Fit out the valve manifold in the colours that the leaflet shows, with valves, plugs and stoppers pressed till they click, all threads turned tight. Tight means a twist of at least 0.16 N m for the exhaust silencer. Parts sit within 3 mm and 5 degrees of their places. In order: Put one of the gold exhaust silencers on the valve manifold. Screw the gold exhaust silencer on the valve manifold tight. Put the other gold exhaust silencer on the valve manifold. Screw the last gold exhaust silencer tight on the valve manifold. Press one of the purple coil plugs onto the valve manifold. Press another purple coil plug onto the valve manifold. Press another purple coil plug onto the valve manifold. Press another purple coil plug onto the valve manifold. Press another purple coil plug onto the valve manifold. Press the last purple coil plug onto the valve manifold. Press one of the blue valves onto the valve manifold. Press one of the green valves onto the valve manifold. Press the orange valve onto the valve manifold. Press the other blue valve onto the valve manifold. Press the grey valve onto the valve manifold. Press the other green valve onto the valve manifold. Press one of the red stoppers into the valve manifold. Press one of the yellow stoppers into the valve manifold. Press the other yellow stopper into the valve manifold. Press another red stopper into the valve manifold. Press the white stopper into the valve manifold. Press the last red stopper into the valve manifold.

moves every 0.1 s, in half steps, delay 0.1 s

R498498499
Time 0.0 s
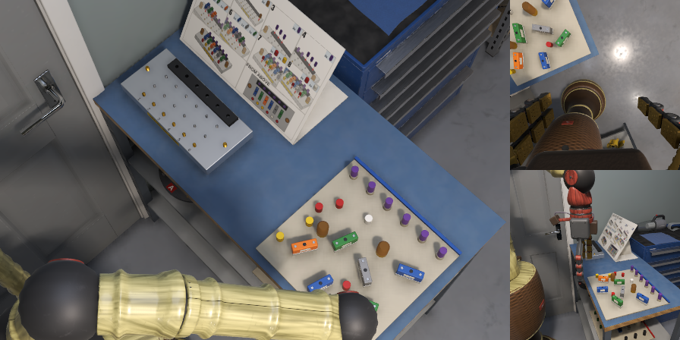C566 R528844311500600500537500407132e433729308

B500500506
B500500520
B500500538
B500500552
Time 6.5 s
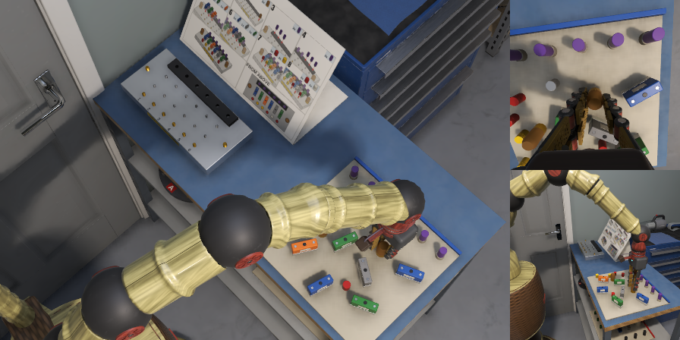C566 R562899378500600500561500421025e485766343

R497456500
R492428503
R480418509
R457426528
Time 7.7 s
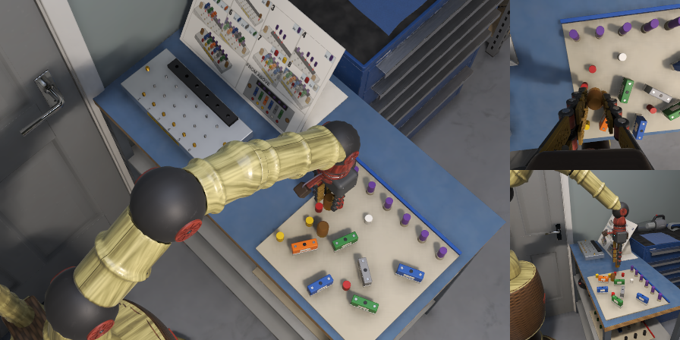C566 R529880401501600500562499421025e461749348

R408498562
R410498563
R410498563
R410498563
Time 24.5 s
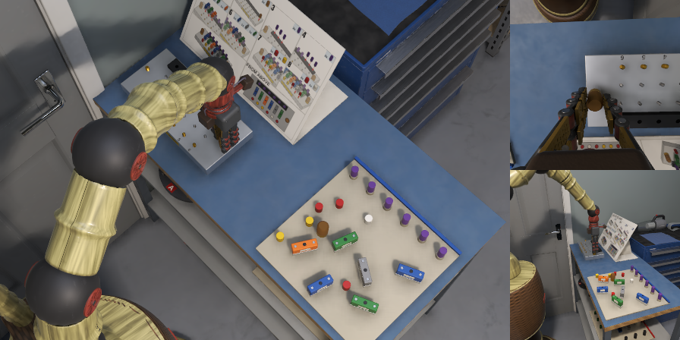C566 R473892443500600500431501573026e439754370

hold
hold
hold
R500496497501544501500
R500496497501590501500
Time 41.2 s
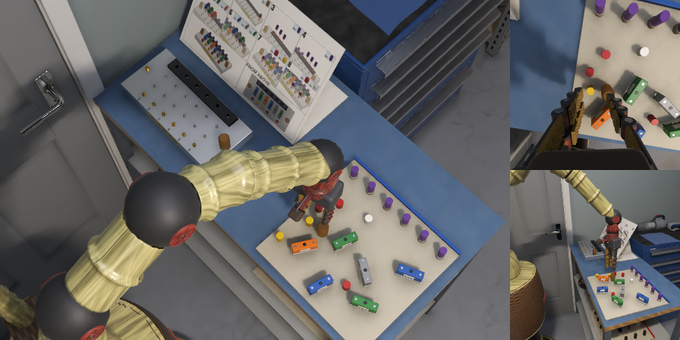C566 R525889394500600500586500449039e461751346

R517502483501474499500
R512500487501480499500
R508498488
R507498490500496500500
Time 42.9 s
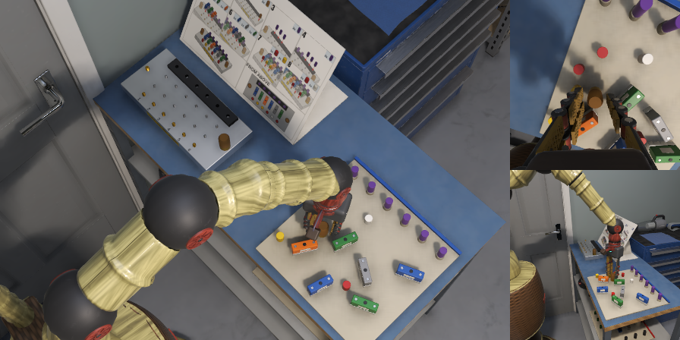C566 R529898390500600500593500463039e466755347

R500496497500500500461
hold
hold
hold
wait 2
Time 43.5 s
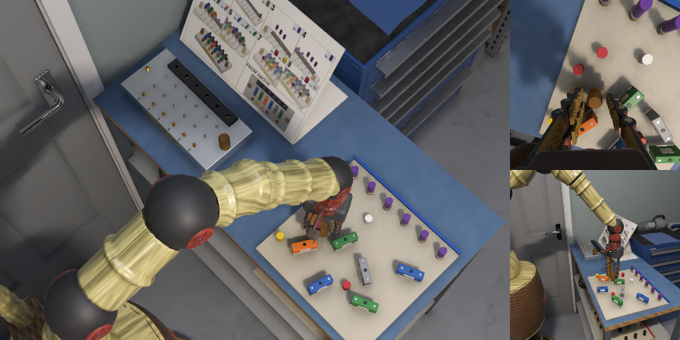C566 R529898390500600500593500463037e466755347

hold
hold
hold
hold
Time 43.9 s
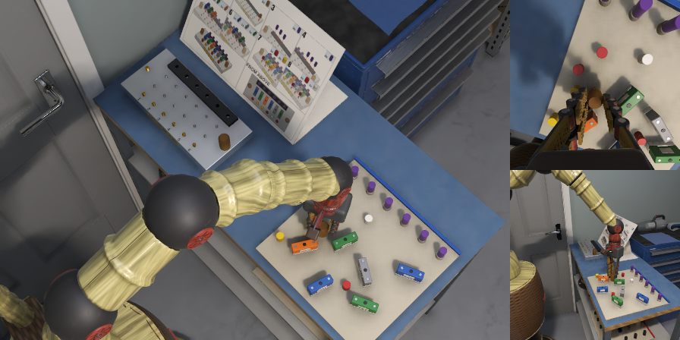C566 R529898390500600500593500463026e466755347

hold
hold
R499478499
R499456499
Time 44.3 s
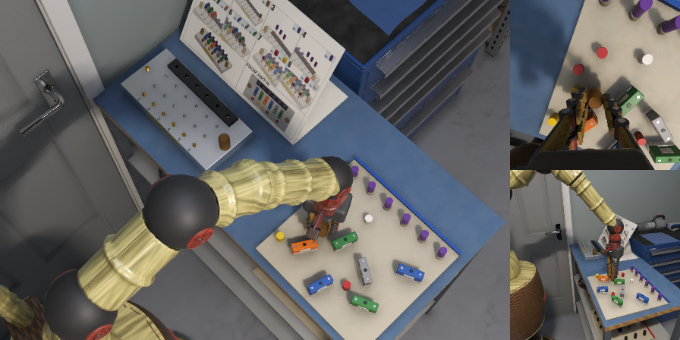C566 R529897390500600500593500463025e466755347

R496430502
R486418509500496500500
R467424532500484500500
R446440554500470500500
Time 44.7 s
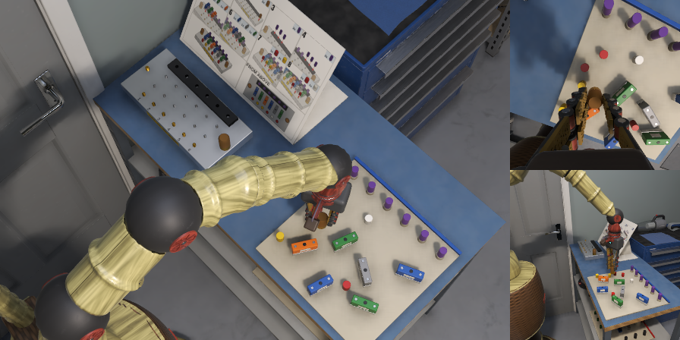C566 R527884392500600500594500465025e460750344

R435464565499464501500
R432480568499462501500
R432488568500462500500
R434490567501462501500
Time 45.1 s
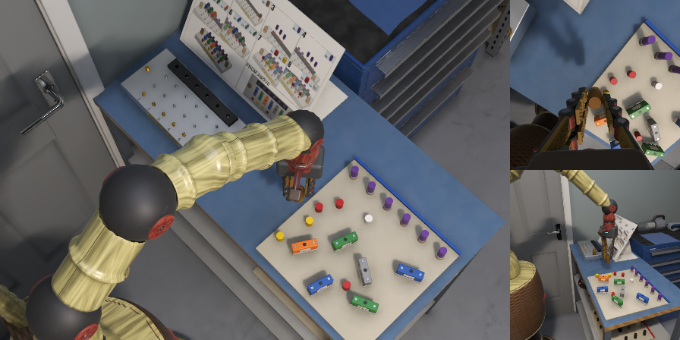C566 R512878408501600499600499494025e450746348

R432490565501462501500
R432492565501462501500
R434492567501462501500
R434494567501462501500
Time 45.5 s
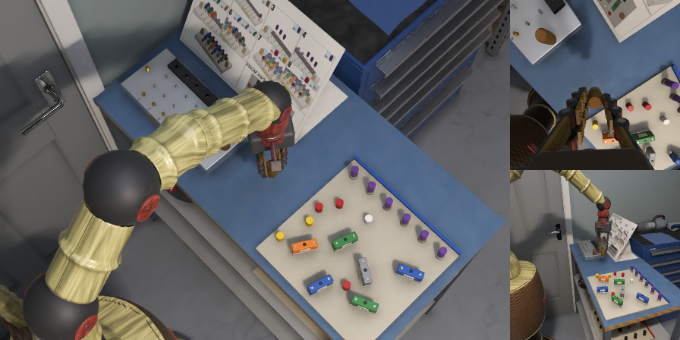C566 R497876423500600499598500522025e445746354

R434494567501462501500
R432496565501462501500
R432496565501462501500
R434496567503462500500
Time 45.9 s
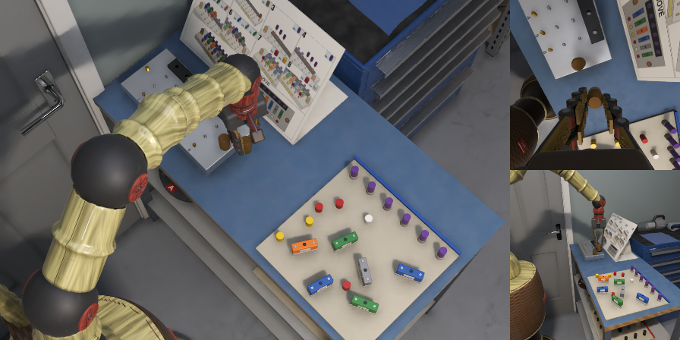C566 R483876437500600499588500548025e440748361

R434496567501462501500
R434496567501462501500
R432496565501462501500
R432498565501462501500
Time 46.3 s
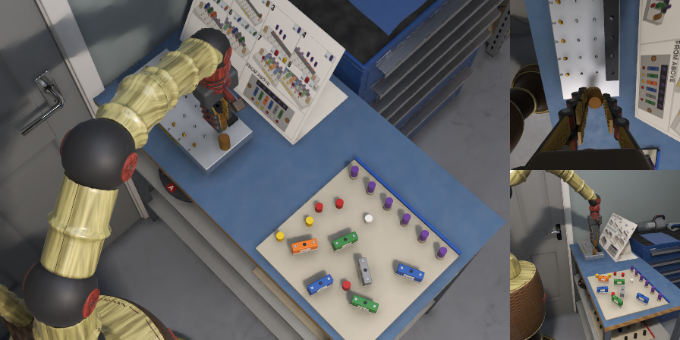C566 R469876452500600499570500571025e435751369

R432500565501462501500
R434500567501462501500
R434500567503462500500
R434500564503464500500
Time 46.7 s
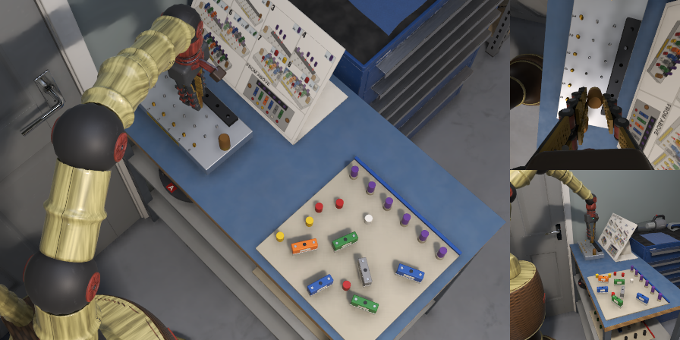C566 R455877467501600499548500588025e429756378

R432500563501464501500
R432500565501462501500
R434504567501462501500
R435508565501462501500
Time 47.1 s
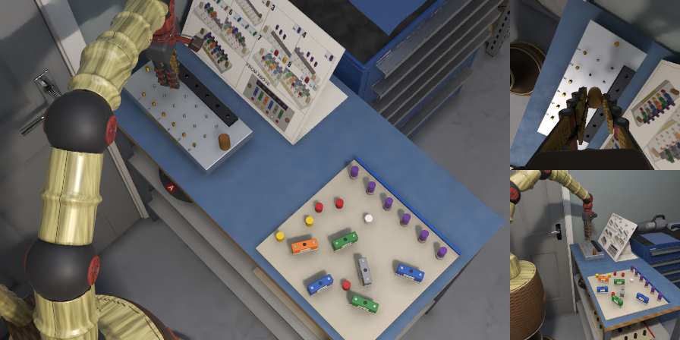C566 R441879482500600499522501598025e424763388

R439510561503466500500
R445514552503470500500
R457518539503476500500
R470520526501484501500
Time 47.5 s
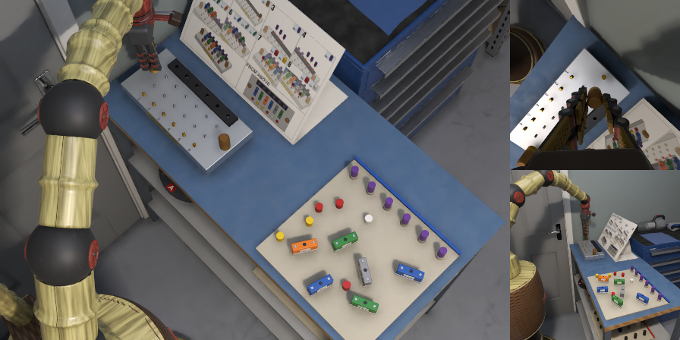C566 R429882494501600499499501600025e419771396

R485518513501492501500
R493510504
R499502499
hold
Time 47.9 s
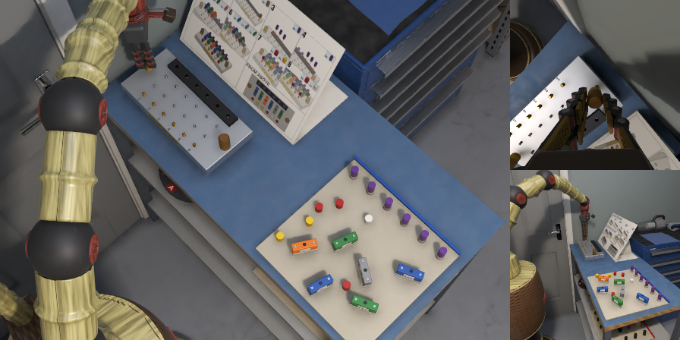C566 R427886496500600500496500600025e418774399

hold
hold
R496500502
R493504504
R494504503
